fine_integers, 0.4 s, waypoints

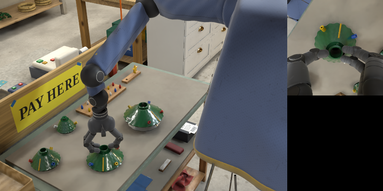R 624 48 72, 1 1 -100, 75 66 1, 34, tips 0 -29 158, 15 28 160, -15 26 160. Base. Camera -152 899 1070, 46 -70 -54, -85 -53 -3
62354,4764,7233,12954,28586,147,3352,0,-2890,15794,1517,2775,16007,-1517,2650,15965,0,0,0

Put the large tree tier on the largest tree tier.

62383,4783,8525,12943,28589,151,1789,0,-1058,14998,1517,1184,15309,-1517,1161,15371,4,0,-2
